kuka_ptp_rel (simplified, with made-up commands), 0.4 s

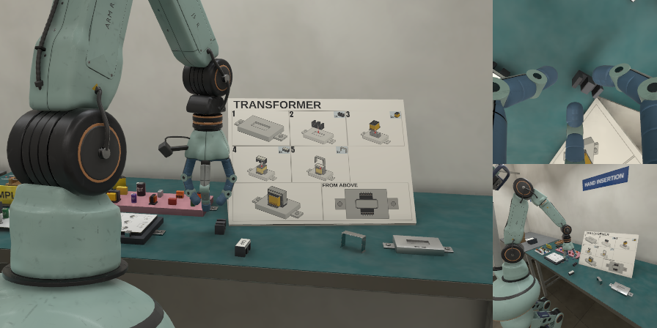R joints 23 8 129 8 34 -33, 306 -136 80, 1 0 -100, 100 7 1, 38, tips 0 -27 147, 24 14 147, -24 14 147. Torso joints 208. Base. Camera -743 -314 412, 97 9 -23, 10 -100 1

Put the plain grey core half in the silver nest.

PTP_REL {A1 0.78, A2 5.58, A3 -4.55, A4 0.53, A5 -1.22, A6 0.09}
GRIP(38.5)
